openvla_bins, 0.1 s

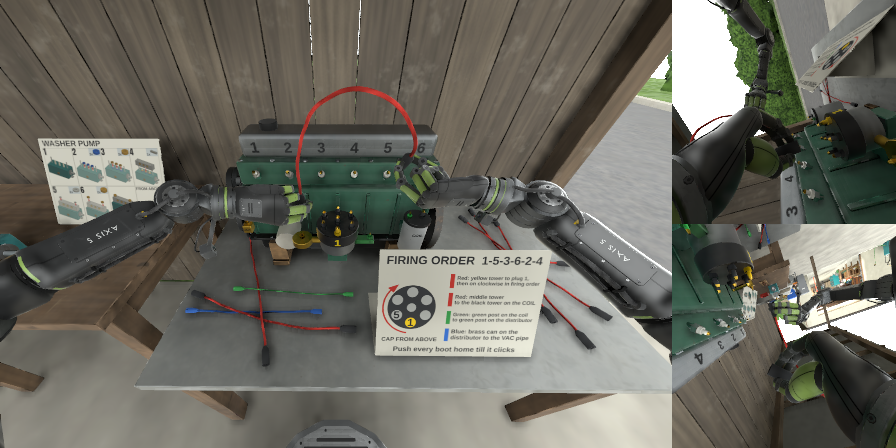R 142 -119 444, -56 -77 31, -82 56 -8, 13, tips 15 32 124, 23 60 125, 5 61 125, -11 43 56, -22 41 51. L -82 -43 509, 54 -24 80, -83 -27 48, 13, tips 15 -32 124, 25 -59 126, 6 -62 125, -10 -43 56, -22 -42 51. Base. Head 0 41. Camera 675, 0 -75 -66

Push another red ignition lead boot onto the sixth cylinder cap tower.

128 128 129 128 128 128 0 128 128 128 128 128 128 128 128 128 128 128 128 128 128 128 128 128 129 128 128 128 0 128 128 128 128 128 128 128 128 128 128 128 128 128 128 128 128 128 128 128 128
